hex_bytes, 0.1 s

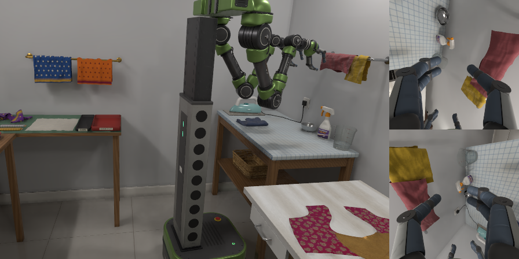R 733 107 1774, 64 73 22, -72 68 -17, 50, tips 0 -34 145, 12 33 147, -12 32 147. L 671 108 1964, 65 74 16, 68 -67 29, 49, tips 0 34 146, 12 -33 147, -12 -32 147. Base. Camera 1478, 2 30 96, 100 -6 0

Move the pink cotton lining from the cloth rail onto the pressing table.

7D173F7EC7BB81A8259B18008008008008008008008008008148D27EA83980F7DA9B4800800800800800800800800800800800800
